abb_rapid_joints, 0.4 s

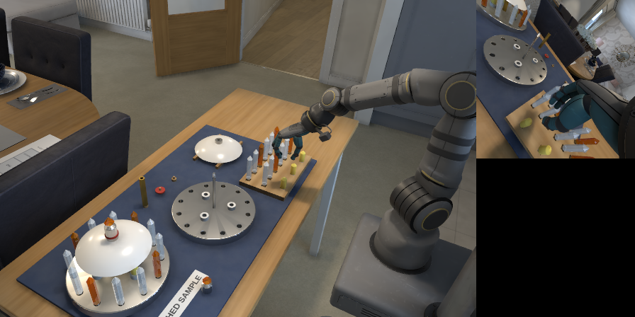R joints -43 -12 -66 127 23 30 -55, 422 -102 969, 0 0 -100, 98 21 0, 25, tips 13 21 104, 20 58 105, 5 59 105. Torso joints 509. Base. Camera 143 774 1607, 36 -72 -59, -88 -47 4
MoveAbsJ [-42.8,-11.6,-66.4,126.6,23.3,29.9,-55.3], vmax, fine, tool0;
g_MoveTo 24.8;
Set_thumb [12.9,20.9,104.1];
Set_index [19.9,57.7,105.0];
Set_middle [5.2,58.9,105.0];
Set_torso [509.5];
Set_base [0.0,0.0,0.0];

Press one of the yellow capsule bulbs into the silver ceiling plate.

MoveAbsJ [-78.0,-12.4,-103.1,130.4,34.1,21.6,-71.8], vmax, fine, tool0;
g_MoveTo 27.9;
Set_thumb [12.8,19.2,104.3];
Set_index [19.9,59.6,105.0];
Set_middle [5.2,60.1,104.9];
Set_base [-0.1,-0.1,0.0];
